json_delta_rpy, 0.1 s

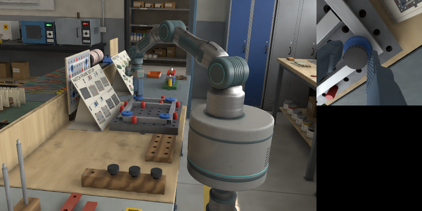R 664 -380 99, 0 0 -100, 79 -62 0, 47. Base. Camera -217 1200 598, 40 -86 -31, -90 -43 2

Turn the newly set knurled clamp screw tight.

{"arm": {"position": {"x": 1.1, "y": 4.6, "z": 0.1}, "rotation": {"roll": 0.0, "pitch": 0.0, "yaw": 12.8}}}
